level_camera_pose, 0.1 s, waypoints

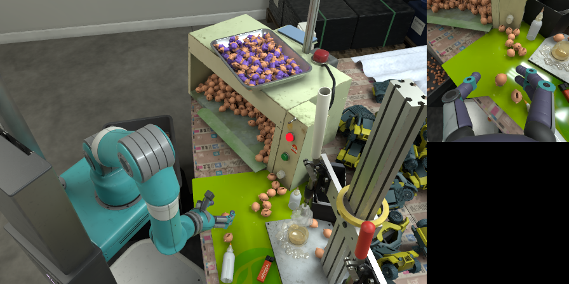R -5 858 586, 53 53 66, 78 0 -63, 56, tips 0 -36 123, 10 35 123, -10 35 123. Camera 1710, -2 71 71, 100 3 0
R499715397553553566578500437056t500500500i500500500m500500500

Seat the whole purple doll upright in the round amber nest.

R499716397553553566578500437048t500505500i500495500m500495500
